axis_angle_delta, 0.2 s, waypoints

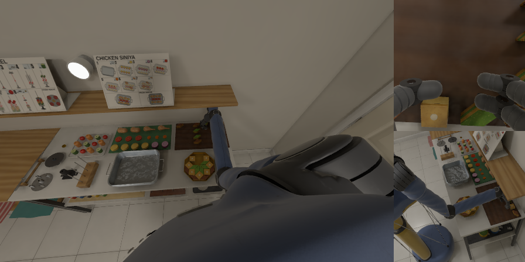R 726 -499 44, -1 1 -100, 43 90 1, 43, tips 0 -33 159, 15 32 160, -15 32 160. Base. Head -29 52. Camera 122 -43 949, 54 -30 -79, -48 -88 0

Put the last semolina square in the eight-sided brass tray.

position: 2.6 -3.9 0.0; rotation: -0.73 -0.68 0.00 0.6; gripper: 4.3; thumb: 0.0 0.0 0.0; index: 0.0 0.0 0.0; middle: 0.0 0.0 0.0
base: 0.0 0.0 0.0
head: 0.1 0.0
